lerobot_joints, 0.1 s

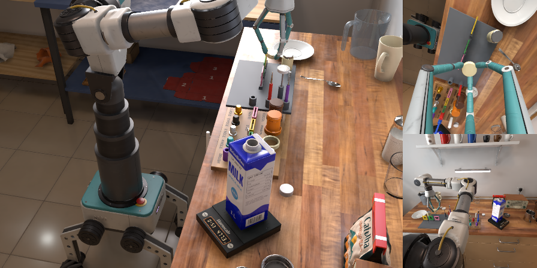R joints 109 12 -89 98 106 -93 94, 534 89 1035, -1 -1 -100, 99 -15 0, 33, tips 0 -24 198, 19 11 199, -20 13 199. Torso joints 314. Base. Camera 582 -1231 1770, -16 76 -63, 98 21 0
{"j1.pos": 109.2, "j2.pos": 12.4, "j3.pos": -89.0, "j4.pos": 97.7, "j5.pos": 105.7, "j6.pos": -92.7, "j7.pos": 94.2, "grip.pos": 19, "thumb_x.pos": 0.0, "thumb_y.pos": -23.9, "thumb_z.pos": 198.3, "index_x.pos": 18.5, "index_y.pos": 11.1, "index_z.pos": 199.0, "middle_x.pos": -20.2, "middle_y.pos": 12.5, "middle_z.pos": 199.0, "t1.pos": 314.2, "forward.pos": 0.0, "left.pos": 0.0, "turn_left.pos": 0.0}

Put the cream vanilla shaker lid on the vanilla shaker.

{"j1.pos": 107.6, "j2.pos": 2.4, "j3.pos": -89.7, "j4.pos": 85.0, "j5.pos": 103.4, "j6.pos": -92.4, "j7.pos": 89.7, "grip.pos": 11, "thumb_x.pos": 0.0, "thumb_y.pos": -5.0, "thumb_z.pos": 192.6, "index_x.pos": -6.1, "index_y.pos": -3.6, "index_z.pos": 188.8, "middle_x.pos": 4.8, "middle_y.pos": -4.5, "middle_z.pos": 189.0, "t1.pos": 313.8, "forward.pos": 0.0, "left.pos": 0.0, "turn_left.pos": 0.0}
